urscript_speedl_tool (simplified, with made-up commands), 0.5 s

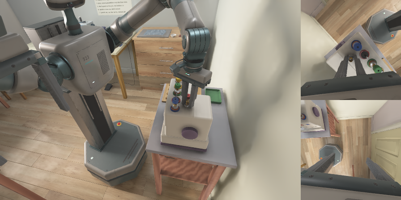R -249 222 186, 0 100 0, -44 0 -90, 128. L 128 429 458, 0 100 0, -69 0 72, 24. Base. Camera 693, -5 66 75, 100 7 0

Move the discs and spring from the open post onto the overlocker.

right: speedl(in_tool([0.000, 0.000, 0.000, 0.00, 0.00, 0.00]), a=5)
right: rq_move(0)
left: speedl(in_tool([0.000, 0.000, 0.002, 0.00, 0.00, 0.00]), a=5)
left: rq_move(214)
set_base([0.000, 0.000, 0.000])
